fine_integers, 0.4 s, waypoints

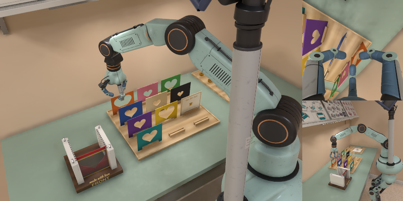R 567 274 153, 1 0 -100, 100 0 1, 34, tips 0 -25 133, 22 13 133, -22 12 132. Base. Camera -340 584 876, 69 -37 -62, -49 -87 -4
56721,27399,15335,22227,22157,134,3441,0,-2542,13282,2173,1296,13254,-2157,1243,13209,0,0,0

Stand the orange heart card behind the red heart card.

60653,23699,14278,22131,22261,127,3453,0,-2535,13282,2217,1323,13233,-2098,1224,13212,3,-9,0
